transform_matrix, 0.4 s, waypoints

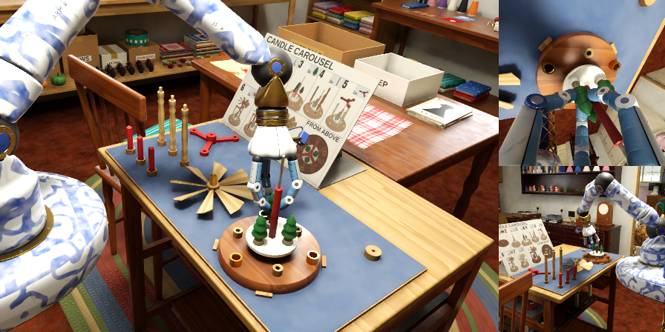R 510 -105 111, -11 -34 -93, -30 -88 36, 18, tips 0 -17 145, 15 9 145, -14 8 145. Base. Camera 82 -640 606, 48 70 -52, 85 -52 9
matrix: 0.949 -0.297 -0.106 0.510 -0.316 -0.885 -0.343 -0.105 0.008 0.358 -0.934 0.111; gripper: 0.018; thumb: 0.000 -0.017 0.145; index: 0.015 0.009 0.145; middle: -0.014 0.008 0.145
base: 0.000 0.000 0.000

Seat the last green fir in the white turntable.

matrix: 0.949 -0.297 -0.106 0.510 -0.315 -0.885 -0.342 -0.105 0.008 0.358 -0.934 0.101; gripper: 0.003; thumb: 0.000 -0.005 0.140; index: -0.001 0.000 0.137; middle: 0.002 -0.001 0.136
